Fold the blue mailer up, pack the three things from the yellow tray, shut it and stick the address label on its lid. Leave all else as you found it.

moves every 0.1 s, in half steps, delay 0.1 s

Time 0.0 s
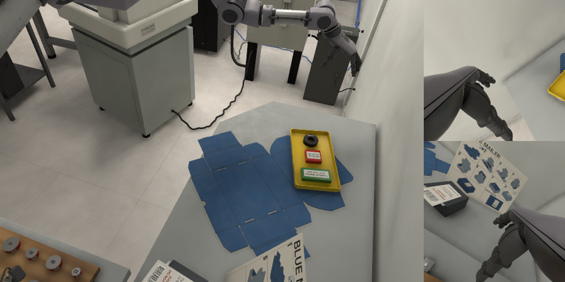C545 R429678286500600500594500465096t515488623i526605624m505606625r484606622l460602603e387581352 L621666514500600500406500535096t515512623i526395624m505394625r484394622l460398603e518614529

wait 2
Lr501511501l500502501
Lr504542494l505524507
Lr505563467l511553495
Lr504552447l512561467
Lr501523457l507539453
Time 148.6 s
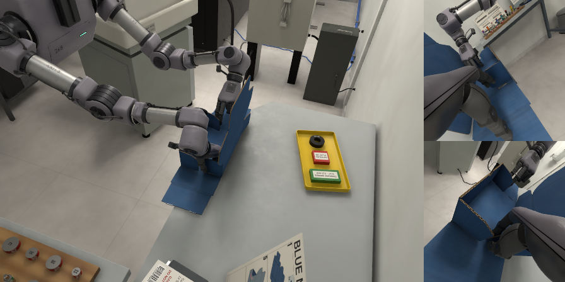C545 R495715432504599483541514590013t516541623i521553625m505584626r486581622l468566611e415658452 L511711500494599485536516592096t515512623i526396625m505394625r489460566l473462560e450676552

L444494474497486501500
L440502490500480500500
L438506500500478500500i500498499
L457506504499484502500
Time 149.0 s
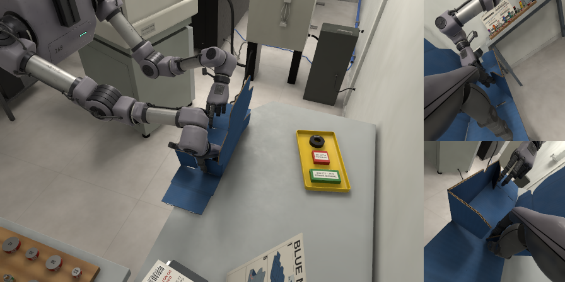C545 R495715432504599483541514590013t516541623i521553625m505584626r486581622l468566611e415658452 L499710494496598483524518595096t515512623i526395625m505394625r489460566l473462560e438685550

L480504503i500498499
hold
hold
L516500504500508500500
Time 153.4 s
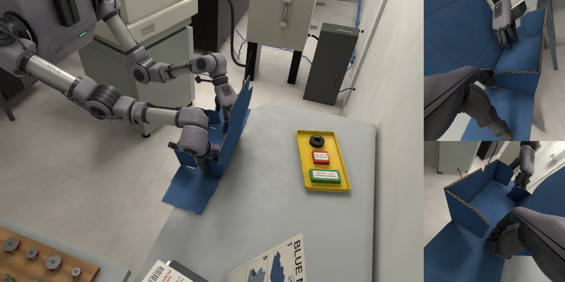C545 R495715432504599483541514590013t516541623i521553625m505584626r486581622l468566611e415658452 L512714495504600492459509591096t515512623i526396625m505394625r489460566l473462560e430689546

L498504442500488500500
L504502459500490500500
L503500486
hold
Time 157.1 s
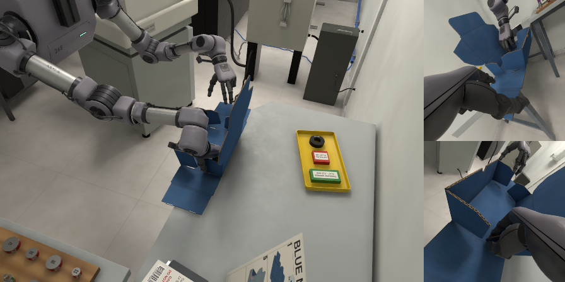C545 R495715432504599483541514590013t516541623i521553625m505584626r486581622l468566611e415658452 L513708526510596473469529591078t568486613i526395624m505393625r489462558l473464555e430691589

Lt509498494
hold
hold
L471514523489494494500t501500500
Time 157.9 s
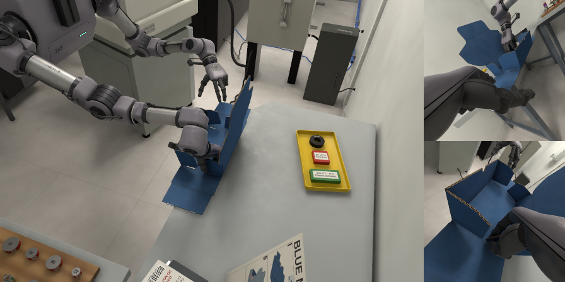C545 R495715432504599483541514590013t516541623i521553625m505584626r486581622l468566611e415658452 L505712532518590461464543583075t581484605i526395624m505393625r489462558l473464555e417691607

L437534545468484487500
L455540532474486488500
L474550522479488488500
L487556516481490489500
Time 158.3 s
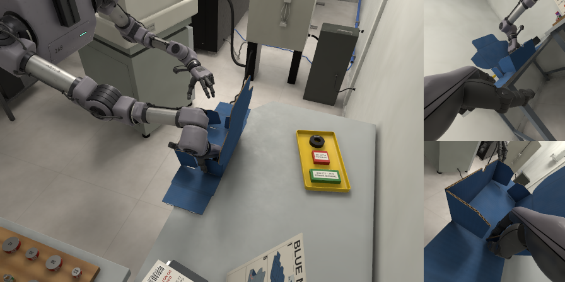C545 R495715432504599483541514590013t516541623i521553625m505584626r486581622l468566611e415658452 L493719540532578446462563568075t581484605i526395624m505393625r489462558l473464555e401684625

L498564512484490491500
L505572507484490491500
L515560493484492491500
L531526473
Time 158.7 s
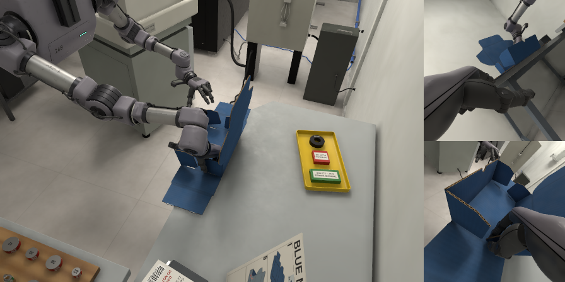C545 R495715432504599483541514590013t516541623i521553625m505584626r486581622l468566611e415658452 L493733542543567439462574555075t581484605i526395624m505393625r489462558l473464555e401686622

L542506461499500497500
L543500459
L531488469500500500500
L511466483496498498500
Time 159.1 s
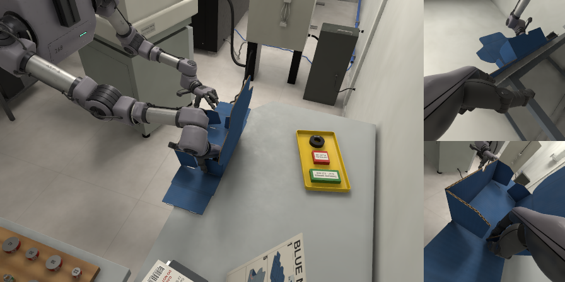C545 R495715432504599483541514590013t516541623i521553625m505585626r486581622l468566611e415658452 L502736534546563437463578551075t581484605i526395624m505393625r489462558l473464555e406693610

L500448496m500500501
L496442498498502499500
L498436492498504499500
L497434485500506500500
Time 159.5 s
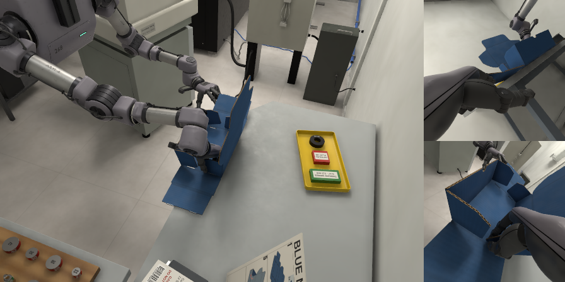C545 R495715431504599483541514590013t516541623i521553625m505585626r486581622l468566611e415658452 L504726530546561436464579550075t581484605i526395624m505394626r489462558l473464555e406693611

L498436474500506500500m500499499
L501442462m500498498
L502448451498496499500i500498499m500499499
L499454443498488499500i500497499
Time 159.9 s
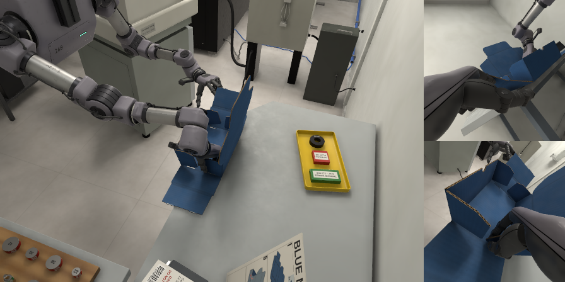C545 R495715432504599483541514590013t516541623i521553625m505584626r486581622l468566611e415658452 L504712524544561434466579551074t581484605i526396625m505393625r489462558l473464555e405694608

L493464442498480499500i500497499m500501501
L482472438499472497500i500501501
L475482438499470497500i500501500m500501500
L474490443496474498500
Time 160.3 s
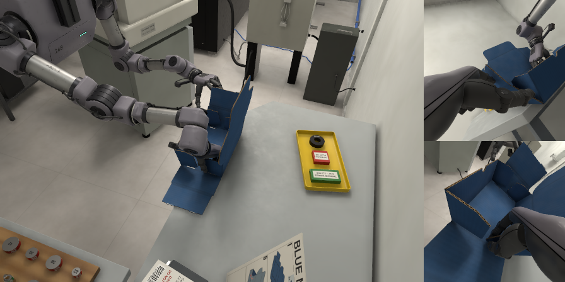C545 R495715432504599483541514590013t516541623i521553625m505584626r486581622l468566611e415658452 L504703511553560440461580545075t581484605i526395625m505393625r489462558l473464555e395703583

L480498457498480499500i500495499
L488502480501490498500i501492497
hold
Li501493497
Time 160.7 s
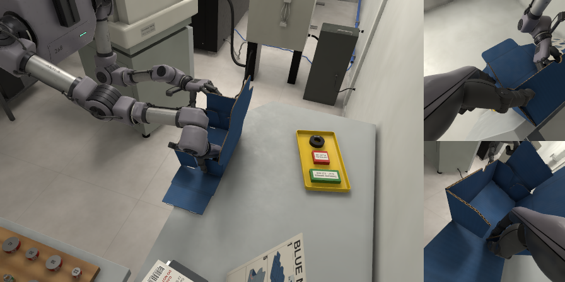C545 R495715431504599483541514590013t516541623i521553625m505585626r486581622l468566611e415658452 L501701502562558447455581537073t581484605i526397625m505394625r489462558l473464555e384703561

Li500501501
Li499505502
L505502498i499505502
L521500491i499505502
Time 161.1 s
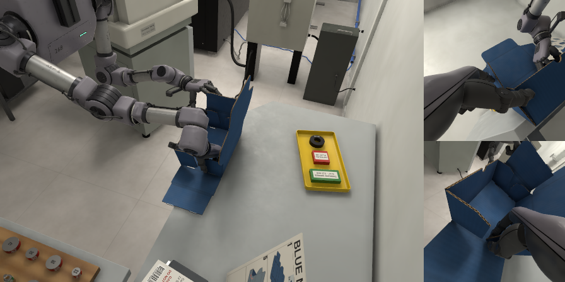C545 R495715432504599483541514590013t516541623i521553625m505585626r486581622l468566611e415658452 L501701502562558448456581538075t581484605i526393624m505394625r489462558l473464555e384703561

L526498482i499505502
L515494472500504500500i499505502
L500498466503512504500i500501500
L499504465506520506500t499499499i500496498
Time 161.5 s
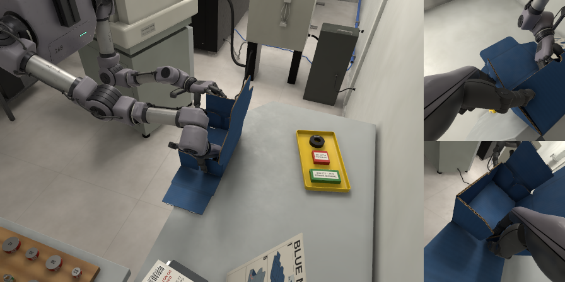C545 R495715432504599483541514590013t516541623i521553625m505584626r486581622l468566611e415658452 L505700498562558447456581538073t581485605i525400626m505394625r489462558l473464555e389703558

L501510469510526510500t498498499i501490496
L504516472516528516500i501492497
L505518478521524516500t498498500
L506518485523522517500
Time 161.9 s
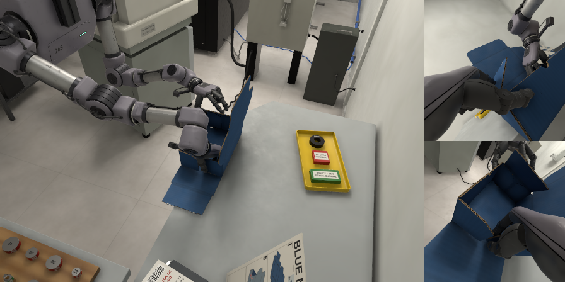C545 R495715432504598483541514590013t516541623i521553625m505584626r486581622l468566611e415658452 L505702490547566442459575552073t580484604i526398625m505394625r489462558l473464555e398702557

L505522487524520518500
L502524488527516517500
L494526494528518515500
L479522509524522511500
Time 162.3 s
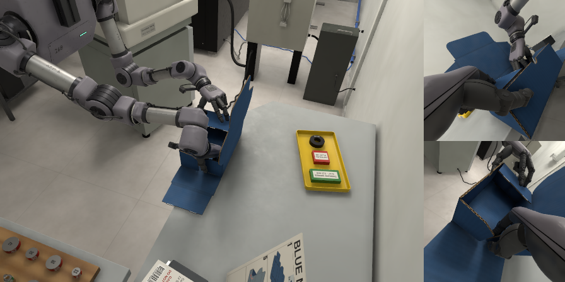C545 R495715432504598483541514590013t516541623i521553625m505584626r486581622l468566611e415658452 L506706487530580449460559570072t580483604i526397625m505394625r489462558l473464555e409700554

L476516519519528508500t502502501i501495498m500501501
L488508518515532506500t502502501m500503501
L501502514515532506500i501494498m500507502
L505500512514532503500m500510502
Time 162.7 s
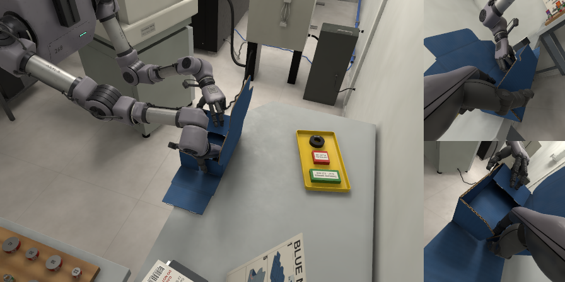C545 R495715431504599483541514590013t516541623i521553625m505585626r486581622l468566611e415658452 L503709489516588456472547584076t580484605i526396625m505390625r489462558l473464555e417698556

L506500510514532503500i501495498m500512502
L506500510513532505500i500501500m500513502
L504498509511526504500m500512501
L500500509506514501500
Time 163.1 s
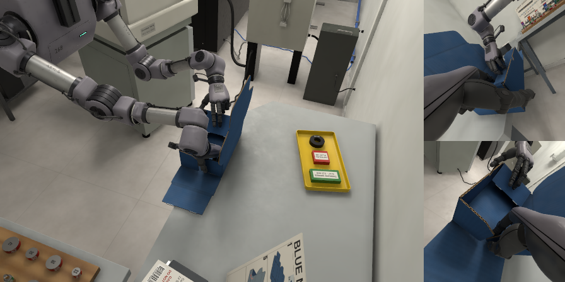C545 R495715431504599483541514590013t516541623i521553625m505585626r486581622l468566611e415658452 L504709491504593463493537592076t581484606i526393624m505395626r489462558l473464555e430692557

Lm500507500
Li500497499m500504500
Lm500501500
Lt488491507m500498500
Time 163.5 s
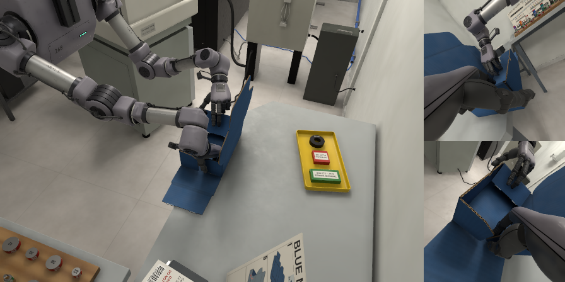C545 R495715431504599483541514590013t516541623i521553625m505585626r486581622l468566611e415658452 L505708491501594465499535594072t581484605i526398625m505397625r489462558l473464555e433691557

Lt487484508m500496500
Lt488486507m500496500
Lt489492506m500498501
Lt489498505i500497499m500501501
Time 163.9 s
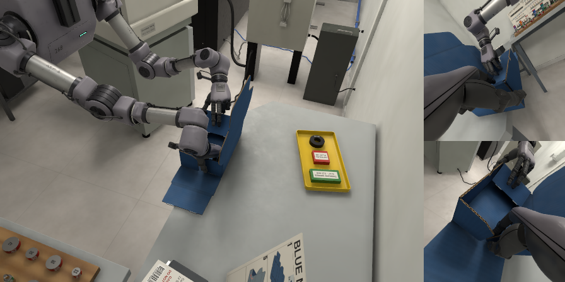C545 R495715432504599483541514590013t516541623i521553625m505585626r486581622l468566611e415658452 L505708491501594465499535594065t570474612i526396625m505392625r489462558l473464555e433691557

Lt490500504i500496498m500505501
Lt489498503i500496498m500508501
Lt489498503i500498500m500509501
Lt489497503i500499500m500509501
